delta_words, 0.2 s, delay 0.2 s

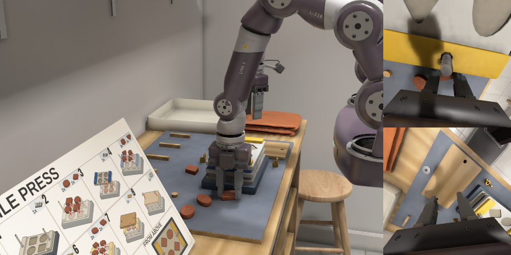R 177 416 1404, 0 100 -1, 48 -1 -88, 45. L 87 519 1074, 0 100 -1, 96 0 -29, 32. Base. Camera 548, 0 31 95, 100 1 0

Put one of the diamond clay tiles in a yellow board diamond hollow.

R right 0 L up 64 away 2 ccw 2 close 4 B500500500
